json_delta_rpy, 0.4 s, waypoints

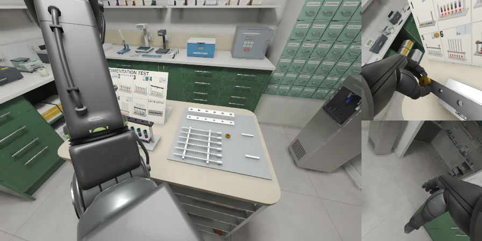R 417 -340 1116, 0 0 -100, 88 -48 0, 81, tips 13 -10 103, 18 89 104, 3 90 105, -11 90 102, -24 88 86. L 106 709 1021, 0 0 -100, 10 -100 0, 20, tips 13 -23 104, 20 -55 106, 5 -56 105, -8 -33 55, -18 -33 49. Base. Head 54 41. Camera 104 69 1402, 45 61 -66, 80 -59 0

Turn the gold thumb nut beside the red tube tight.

{"right": {"position": {"x": -2.5, "y": -0.1, "z": 1.0}, "rotation": {"roll": 0.0, "pitch": -0.1, "yaw": 0.0}, "middle": {"middle_x": -0.1, "middle_y": 0.0, "middle_z": 0.0}, "ring": {"ring_x": -0.1, "ring_y": 0.0, "ring_z": 0.0}}, "left": {"position": {"x": -1.6, "y": -0.1, "z": -0.6}, "rotation": {"roll": -0.2, "pitch": -0.1, "yaw": -42.2}, "grip": 0.06, "thumb": {"thumb_x": 0.0, "thumb_y": -8.0, "thumb_z": -2.0}, "index": {"index_x": -1.3, "index_y": 6.9, "index_z": -1.9}, "middle": {"middle_x": 0.0, "middle_y": 4.0, "middle_z": -2.0}, "ring": {"ring_x": 0.0, "ring_y": 0.0, "ring_z": -3.0}, "little": {"little_x": 0.0, "little_y": 0.0, "little_z": -2.7}}}
